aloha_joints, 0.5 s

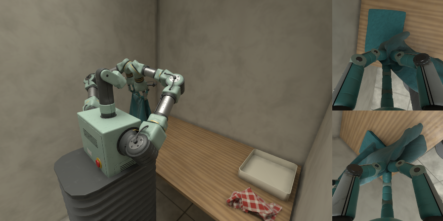R joints 122 -12 -74 86 -122 112 58, 388 214 1226, 40 24 -89, -90 -8 -42, 3, tips 0 -11 143, 7 4 142, -9 4 143. L joints 139 64 -104 105 -136 131 -64, 463 433 1225, 40 24 -89, 60 -80 5, 4, tips 0 12 144, 8 -3 144, -7 -6 143. Torso joints 355. Base. Camera -254 -624 1531, 67 65 -36, 70 -71 2
[2.424, 1.113, -1.818, 1.841, -2.374, 2.285, -1.110, 0.03, 0.000, 0.012, 0.144, 0.008, -0.003, 0.144, -0.007, -0.006, 0.143, 2.131, -0.203, -1.284, 1.495, -2.128, 1.949, 1.011, 0.02, 0.000, -0.011, 0.143, 0.007, 0.004, 0.142, -0.009, 0.004, 0.143, 0.355, 0.000, 0.000, 0.000]

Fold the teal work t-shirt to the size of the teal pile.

[2.418, 1.122, -1.820, 1.831, -2.374, 2.275, -1.120, 0.13, 0.000, -0.009, 0.131, -0.019, 0.011, 0.121, 0.017, 0.010, 0.122, 2.132, -0.219, -1.290, 1.470, -2.127, 1.947, 1.001, 0.11, 0.000, 0.009, 0.131, -0.017, -0.010, 0.123, 0.016, -0.010, 0.123, 0.355, 0.007, 0.013, 0.041]
